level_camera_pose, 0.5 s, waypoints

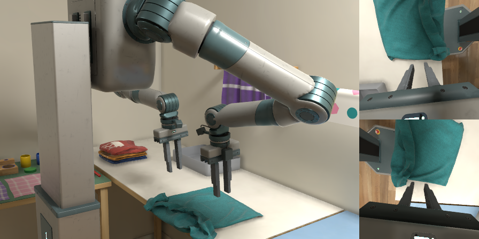R 145 502 1266, 8 99 7, 83 -10 55, 34. L -17 501 1508, 10 99 5, -83 11 -55, 34. Base. Camera 631, 0 20 98, 100 -1 0
R536626567508599507583490555034 L496625627510599505417511445034 B500500500

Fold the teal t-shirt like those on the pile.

R569633586500600501583499556034 L530633645500600500416500445034
